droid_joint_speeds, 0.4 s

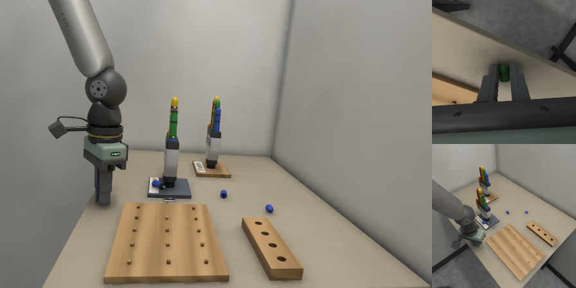R joints -6 33 -10 122 12 26 -44, 465 -19 15, -1 0 -100, -51 86 0, 14. Torso joints 498. Base. Camera 577 -678 281, 17 96 -20, 98 -15 10

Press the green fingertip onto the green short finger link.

[-0.01, -0.05, -0.01, 0.00, -0.02, 0.04, 0.01, 1.00, 0.000, 0.000, 0.000, 0.000]
